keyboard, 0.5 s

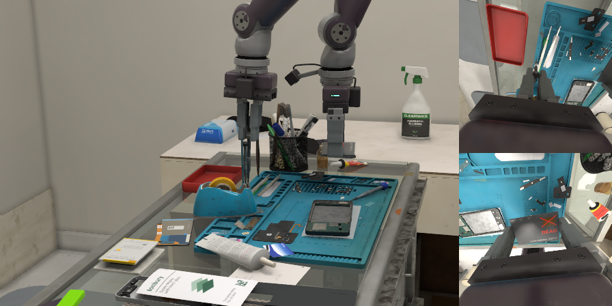R 198 389 1466, 0 100 0, 17 0 98, 90. L 26 364 1475, -7 100 -2, 94 6 -33, 14. Base. Camera 486, -1 26 96, 100 3 0

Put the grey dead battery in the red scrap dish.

R> x9 L> z24
